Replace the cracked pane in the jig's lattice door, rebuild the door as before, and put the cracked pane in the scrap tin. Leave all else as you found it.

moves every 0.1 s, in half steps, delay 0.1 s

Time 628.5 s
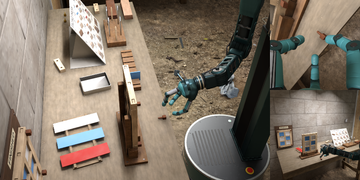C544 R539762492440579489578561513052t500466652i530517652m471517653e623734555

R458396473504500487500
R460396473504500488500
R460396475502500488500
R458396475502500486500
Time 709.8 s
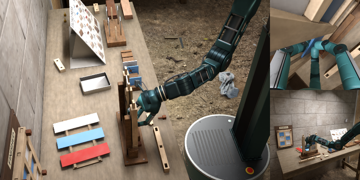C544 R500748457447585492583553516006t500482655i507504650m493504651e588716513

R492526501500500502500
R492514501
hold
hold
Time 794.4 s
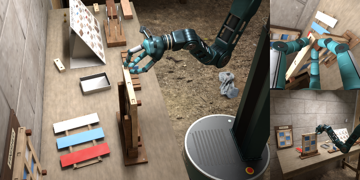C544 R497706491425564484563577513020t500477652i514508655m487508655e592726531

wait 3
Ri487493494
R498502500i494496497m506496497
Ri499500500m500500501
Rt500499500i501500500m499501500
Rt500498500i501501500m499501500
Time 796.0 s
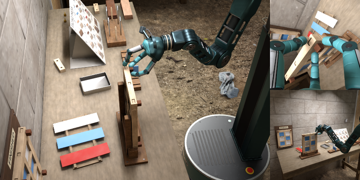C544 R497706491425564484562577513037t500473652i523513653m477513653e592726532

hold
hold
R513488504t500503500i496498499m503498500
R525478506500502498500t500503499i494497498m504498499
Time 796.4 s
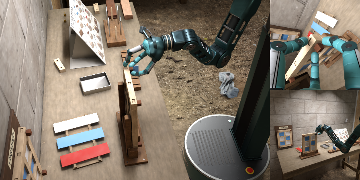C544 R498706491425564484562577513034t500475652i522513653m478513652e592726531

R533474510499508496500t500513495i482490492m516491493
R534476516495516493500t500501500i499499500m501500500
R525494531490528488500t500509497i489494495m511494495
R514516549489538482500t500496503i507504504m494503504
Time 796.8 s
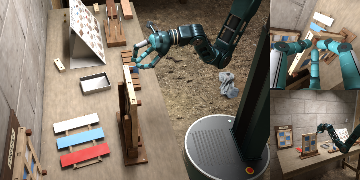C544 R505702495426567490567574503015t500482650i512507650m487508650e593726529

R506536564487544480500m495503503
R500546575486546477500
R495556580486546477500
R491560580485546479500
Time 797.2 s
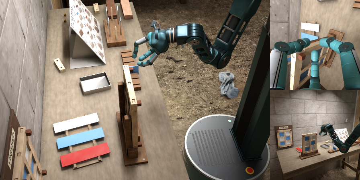C544 R505709508435576503574563476024t500479653i518510653m482510652e592725529

R487564577487546478500
R485566577486546477500
R484566574486546477500
R482566572487544478500
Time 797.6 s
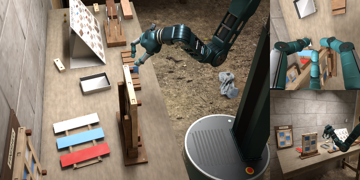C544 R503723524451586513570548446025t500479653i518510653m482510652e588725532

R482566570487544478500
R482566570485544479500
R482566572485546479500
R482568574486546477500
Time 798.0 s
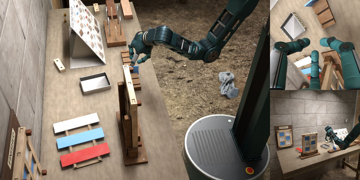C544 R500738539470594517554531422025t500479653i518510653m482511652e581722536

R481572576486544477500
R483572578487542480500
R484566574489538482500
R487556565490532486500
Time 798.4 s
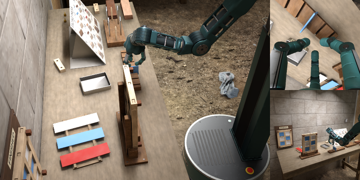C544 R497753555491599513530515406025t500479653i518510653m482511652e571717542

R492540547493522491500
R495526530497512495500
R496512513498506498500
hold
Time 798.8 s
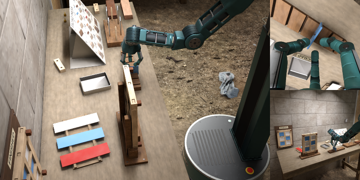C544 R495761564499600509517509402025t500479653i518510653m482511652e565712548

hold
hold
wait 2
R500498498
hold
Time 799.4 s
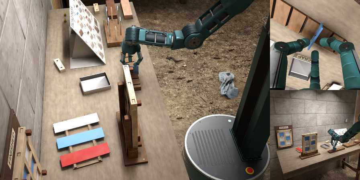C544 R495761564499600509517509402025t500479653i518510653m482511652e564712548

hold
hold
R502514502t500506500i495497500m504498500
R502526502
R502536500t500506500i495497500m504497500
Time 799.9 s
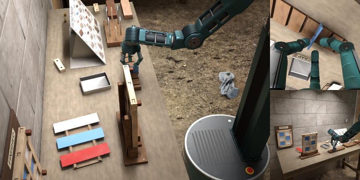C544 R495762564499600509517509402021t500482653i516509653m483510653e565712548

R500536500t500506500i495497500m504497500
R500532500t500505500i495497500m504497500
R500526500t500506500i495497500m505497500
Rt500500499i499500499m505497500
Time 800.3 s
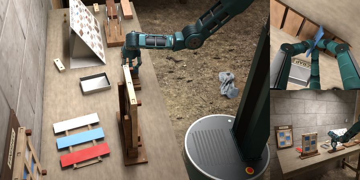C544 R495769564499600509517509402010t500487653i511507653m487507653e565712548

R502506500m505497500
Rm506497499
R500502500t500503499i498499499m503499498
Rt500507497i494496497m506497496
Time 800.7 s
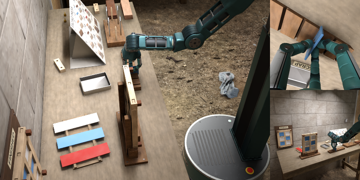C544 R496770564499600509517509402007t500486653i510506652m492505653e565712548

Rt500509496i492495496m507496495
R500498500t500508497i494496497
R500488500i495497498
R500478500m505497497
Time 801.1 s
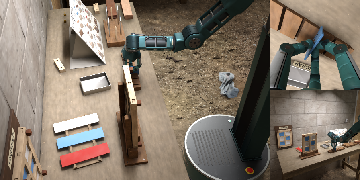C544 R496771564499600509517509402003t500487653i508504651m493504652e565712548

R500468500
R500464500
R500470500
R500478500
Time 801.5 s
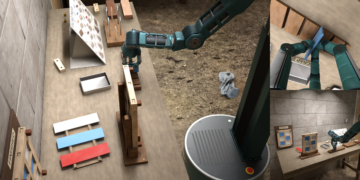C544 R496764564499600509517509402003t500487653i508504652m493504652e565712548

R500488500
hold
Rt500508496i496497497m504496497
Ri496497497m504496497
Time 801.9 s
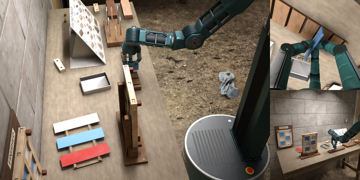C544 R496762564499600509517509402003t500487653i508504652m493504652e565712548

Ri496497497m504496497 B501500500
Rm504496497 B510500500
Ri496497498m504496498 B525500500
Ri496497498m503496498 B539500496
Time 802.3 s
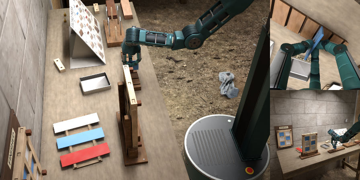C544 R494761563498600509518509402003t500487653i508504651m493504652e560712546

Ri496497498m503496498 B543499492
Ri496497497m504495497 B536499493
Ri496497498m504495498 B520499495
Ri496497498m503495498
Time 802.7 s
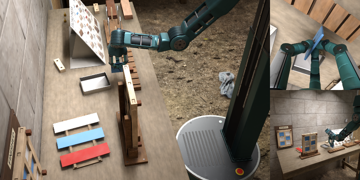C544 R476763561500600509517509402003t500487653i508504651m493504652e546712546

Ri496497498m503495498
Ri496497497m503495497
Ri496497497m503495497
R490506498500500500500i496497498m503495498
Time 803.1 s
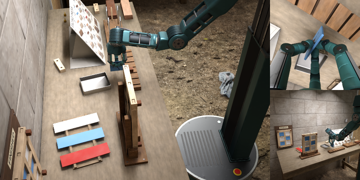C544 R479761563498600509516509402003t500487653i508504651m493504652e546712546

Rt500509496i496497498m503496498
R500500500i496497498m503495498
Ri496496498m504495498
Ri496496498m504495498
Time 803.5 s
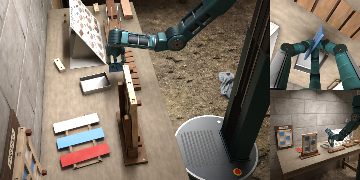C544 R477762562499600509517509402004t500487653i508504652m493504652e546712546

Ri496496497m503495497
R494502499502498500500i496496497m503495497 B500500500
R491502494504494503500i496496497m503495497
R486502489507488505500i497496498m503495498
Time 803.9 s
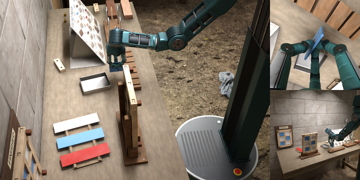C544 R477762562498600510517510402003t500487653i508504652m493504652e546712546

R478502484513480508500i497496498m503495498
R471502481518472511500i497496498m503495498
R465504478522466514500i497496497m503495497
R463504478524462516500i497496497m503495497
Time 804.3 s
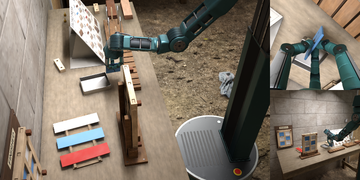C544 R472762560491598517530519406004t500487653i508504652m493504653e548713543

R463502478523462518500i497496498m503495498
R465502478523462518500i497496498m503495498
R465502478524462516500i497496498m503495498
R467506478524460516500i496496498m503495498
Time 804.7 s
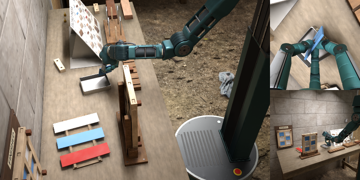C544 R464763555473592529550539422004t500487653i508505652m493504652e552716540

R463506478523462518500i496496498m503495498
R465508478521464518500i497496498m503495497
R467506480518468515500i497496497m503495497
R472508485514472512500i497496497m503495497
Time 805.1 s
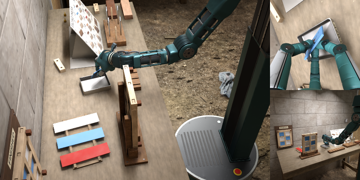C544 R456763551455582534562557446003t500487653i508504652m493504653e556719539

R478508488511480508500i497496498m503495498
R487506494507488505500i497496498m503495498
Ri497496498m503495498
R500500500i497496498m503495498
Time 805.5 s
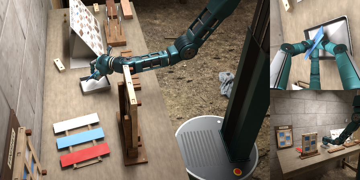C544 R451765548445576533566565461004t500487653i508504652m493504652e557720539

R500498500i497496498m503495498
Ri497496498m503495498
R500504500i497496498m503495497
R500516500i497496498m503495497
R500530502502498500500i497496498m503495498
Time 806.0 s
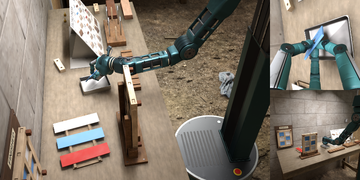C544 R451766548444576533566565461003t500487653i508505652m493504652e557720539

R500538502i497496498m503496498
R500538502502498498500i497496498m503495498
R498530500i497496498m503495498
R500520500i497496498m503495498
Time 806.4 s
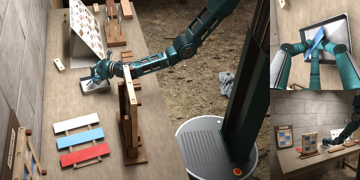C544 R451772548444576533566565463004t500487653i508505652m493504652e555718539

R500510500i497496498m503495498
Ri497496498m503495497
Ri497496498m503495497
Ri497496498m503495498
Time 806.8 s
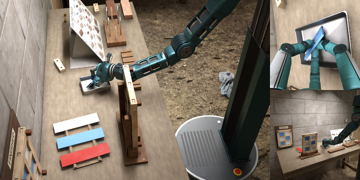C544 R451775548444576533567565463004t500487653i508505652m493504653e553717538

Rt500506497i498497498m502497498
Rt500501500i500499500m501499500
Rt500499500i501500500m499500500
Rt500499500i502501500m499501500
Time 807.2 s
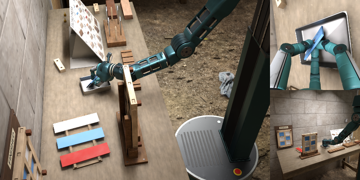C544 R450775548444576533567565463004t500486653i508505652m493504652e553717538

Rt500499499i502501500m498501500
Rt500498499i503502500m497502500
Rt500494499i506504500m492505500
Rt500491500i510506501m489506500
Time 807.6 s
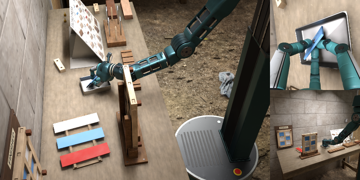C544 R451775548444576533567565463010t500484653i511506652m490506652e553717538

Rt500494500
hold
hold
hold
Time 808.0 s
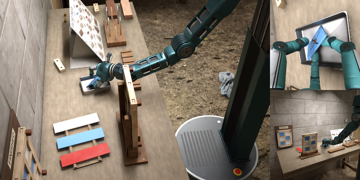C544 R451775548444576533567565463029t500476653i520511653m480511653e553717538

R502496498
R507486495
R511474494
R515460492
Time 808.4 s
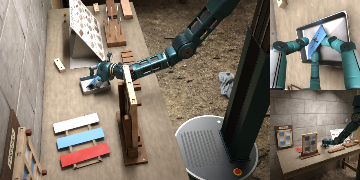C544 R451773548444576533567565463030t500476653i520512653m480512653e555718538

R516446490
R513440492
R509442495
R505456497
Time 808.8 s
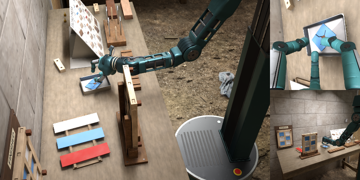C544 R454760546444576533567565463030t500476653i520512653m480512653e561722539

R502472498
hold
R500496500
hold
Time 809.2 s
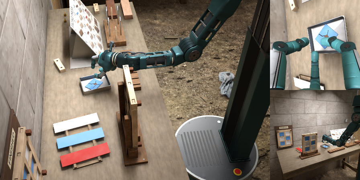C544 R455757546444576533567565463030t500476653i520512653m480512653e562723539

hold
hold
hold
hold
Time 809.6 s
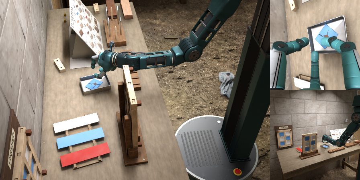C544 R455757546444576533567565463030t500476653i520512653m480512653e562723539

hold
hold
hold
hold
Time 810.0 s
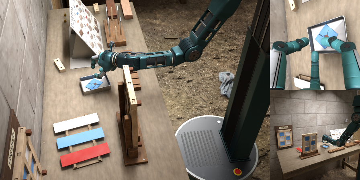C544 R455757546444576533567565463030t500476653i520512653m480512653e562723539

done
